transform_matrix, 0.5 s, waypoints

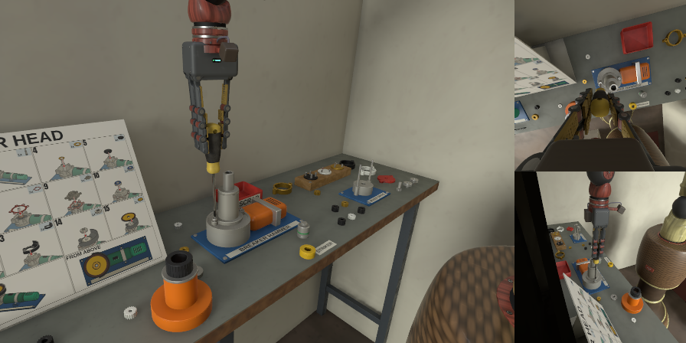R 610 -75 240, 0 0 -100, -44 -90 0, 31. Camera 212 401 411, 49 -80 -36, -85 -53 3
matrix: 0.899 -0.439 0.000 0.610 -0.439 -0.899 0.000 -0.075 0.000 0.000 -1.000 0.240; gripper: 0.031

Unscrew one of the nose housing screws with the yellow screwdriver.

matrix: -0.113 -0.994 -0.002 0.606 -0.994 0.113 0.000 -0.079 0.000 0.002 -1.000 0.240; gripper: 0.022
